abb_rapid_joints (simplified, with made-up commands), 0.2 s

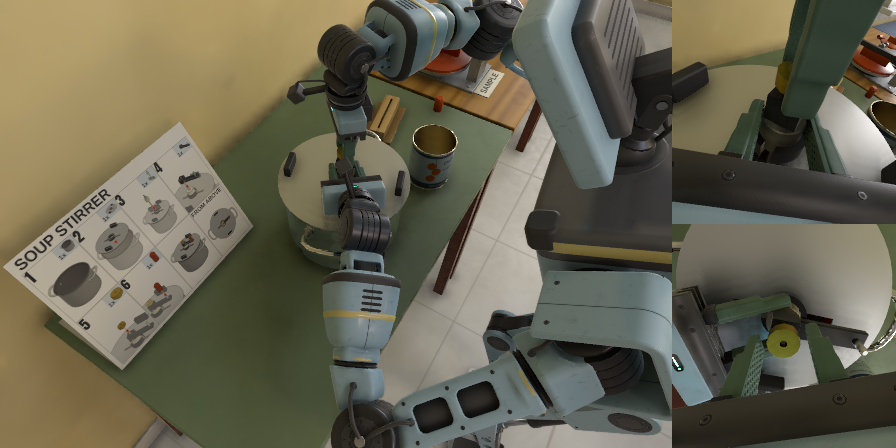R joints 137 0 -94 63 -69 96 24, 535 33 246, 0 0 -100, 63 -78 0, 42. L joints 80 42 -53 122 -126 42 18, 534 36 198, 55 -78 -30, -82 -57 0, 39. Torso joints 418. Base. Camera 254 633 906, 27 -53 -80, -89 -45 0
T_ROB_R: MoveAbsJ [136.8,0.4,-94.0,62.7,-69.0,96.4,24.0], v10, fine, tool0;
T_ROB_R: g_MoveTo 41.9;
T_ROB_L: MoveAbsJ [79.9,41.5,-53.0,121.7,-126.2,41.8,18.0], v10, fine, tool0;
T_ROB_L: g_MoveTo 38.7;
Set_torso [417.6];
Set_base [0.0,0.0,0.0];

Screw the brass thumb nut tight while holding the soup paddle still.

T_ROB_R: MoveAbsJ [136.3,0.7,-93.0,63.4,-70.1,96.5,-2.9], v20, fine, tool0;
T_ROB_L: MoveAbsJ [80.0,41.5,-53.0,121.7,-126.2,41.9,18.1], v10, fine, tool0;
T_ROB_L: g_MoveTo 28.7;
